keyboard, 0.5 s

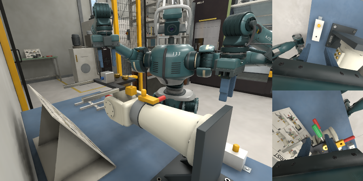R -129 84 641, 1 100 0, 91 0 41, 44. L 286 174 438, -1 100 0, -75 0 -66, 44. Base. Camera 417, -1 32 95, 100 4 0

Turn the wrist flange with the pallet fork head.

R> a4 f14 w5 q16
